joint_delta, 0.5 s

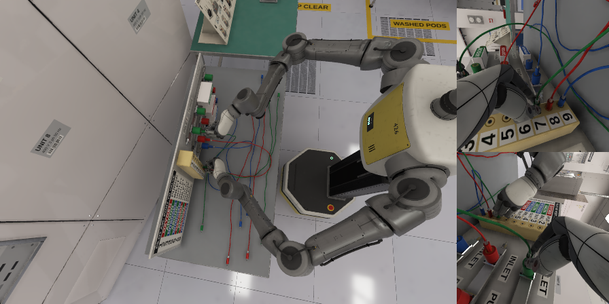R joints 62 36 -70 97 18 -34 -11, 762 31 1040, 87 2 -50, -2 100 0, 0, tips 17 39 134, 18 61 136, 7 49 68, -11 47 60. L joints 53 50 -80 86 15 -7 -6, 763 160 878, 79 0 -62, 0 100 0, 0, tips 17 -40 134, 18 -62 136, 7 -49 67, -11 -47 60. Torso joints 768. Base. Camera 546 369 1877, 12 -29 -95, -98 -16 -7

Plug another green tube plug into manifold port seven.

R506498497485509505495500t504533485i507465482r500500500 L506495496483506508498500t504466484i507535481m500500501r500500500
